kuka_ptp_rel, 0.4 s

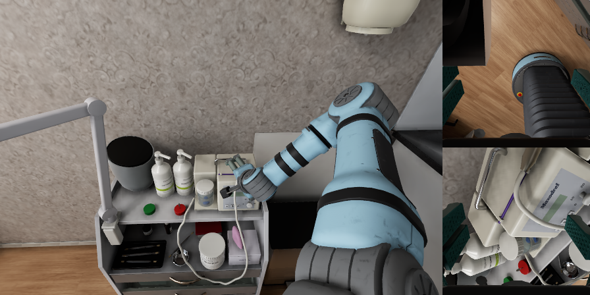R joints -45 110 127 12 -64 -162, 385 -483 939, 60 -47 -65, -69 10 -72, 109. L joints 70 0 45 0 -115 0, 553 212 984, 0 0 -100, 0 -100 0, 120. Torso joints 347. Camera 79 -64 1442, 55 -59 -59, -73 -68 0

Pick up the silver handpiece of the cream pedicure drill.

R: PTP_REL {A1 3.26, A2 -4.07, A3 -1.88, A4 9.60, A5 -8.83, A6 0.31}
R: GRIP(44.0)
L: PTP_REL {A1 -0.04, A2 -0.01, A3 0.12, A4 -0.01, A5 -0.07, A6 0.01}
